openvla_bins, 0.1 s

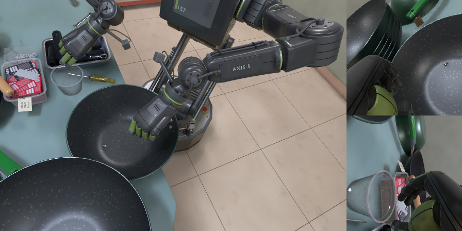R -359 -198 802, -68 23 69, -38 70 -60, 32, tips 15 23 124, 24 70 125, 7 70 125, -10 41 65, -21 39 59. L -78 41 656, -16 52 84, 77 -46 44, 8, tips 17 -30 107, 18 -63 108, 6 -43 74, -10 -40 66, -22 -39 60. Camera 750, 16 -53 -83

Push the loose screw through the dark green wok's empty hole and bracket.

129 129 125 122 141 129 86 128 128 128 128 128 128 128 128 128 128 127 129 128 128 128 121 130 132 129 126 124 3 128 126 128 128 128 128 128 128 128 128 128 128 128 128 128
